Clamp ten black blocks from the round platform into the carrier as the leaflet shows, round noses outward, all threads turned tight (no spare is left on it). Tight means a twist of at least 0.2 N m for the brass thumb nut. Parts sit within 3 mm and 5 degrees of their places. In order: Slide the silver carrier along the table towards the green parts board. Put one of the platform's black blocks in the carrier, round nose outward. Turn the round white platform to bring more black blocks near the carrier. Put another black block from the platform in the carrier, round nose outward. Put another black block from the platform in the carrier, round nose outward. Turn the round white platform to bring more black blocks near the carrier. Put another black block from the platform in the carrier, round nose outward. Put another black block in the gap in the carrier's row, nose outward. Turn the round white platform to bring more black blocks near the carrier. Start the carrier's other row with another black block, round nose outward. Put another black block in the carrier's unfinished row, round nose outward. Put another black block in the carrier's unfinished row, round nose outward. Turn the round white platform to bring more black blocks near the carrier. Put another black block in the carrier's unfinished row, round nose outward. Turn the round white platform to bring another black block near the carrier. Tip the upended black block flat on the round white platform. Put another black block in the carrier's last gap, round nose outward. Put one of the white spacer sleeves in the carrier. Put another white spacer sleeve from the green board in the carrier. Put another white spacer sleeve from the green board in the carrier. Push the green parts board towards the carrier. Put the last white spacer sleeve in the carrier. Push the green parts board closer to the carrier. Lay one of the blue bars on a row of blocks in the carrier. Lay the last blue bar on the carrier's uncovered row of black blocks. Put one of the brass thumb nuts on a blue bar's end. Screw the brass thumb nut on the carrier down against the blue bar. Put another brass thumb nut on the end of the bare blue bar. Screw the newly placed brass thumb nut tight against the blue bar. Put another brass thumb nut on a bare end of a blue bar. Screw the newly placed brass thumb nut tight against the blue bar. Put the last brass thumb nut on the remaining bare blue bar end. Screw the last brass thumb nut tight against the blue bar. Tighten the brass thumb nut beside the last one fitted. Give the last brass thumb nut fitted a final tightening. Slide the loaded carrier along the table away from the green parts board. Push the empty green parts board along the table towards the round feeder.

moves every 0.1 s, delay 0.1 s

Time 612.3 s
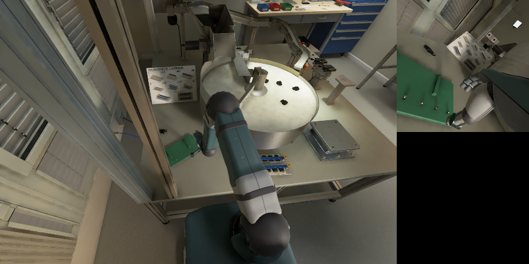C551 R498712398492595529475470592069t515505625i524589626m506589625e518584342

R500505500
R500511501
R500517501
R500520501
R499516502
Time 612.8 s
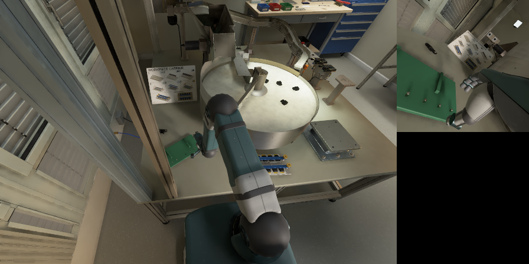C551 R498716399492595529475470592069t515505625i524589626m506589625e517588343

R497509505
R496503513
R494500521
R493500525
R492500526
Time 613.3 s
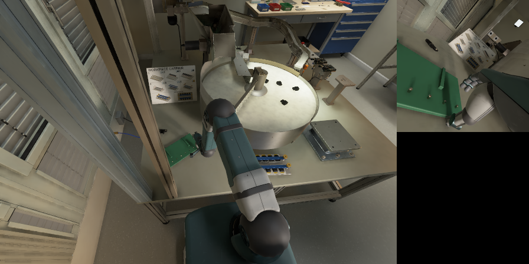C551 R496721404492595529475470592070t515504625i524589626m506589625e517593345

R491500526t500501499
R489500526
R488500525500499500500
R488499524
R488499522t501501500
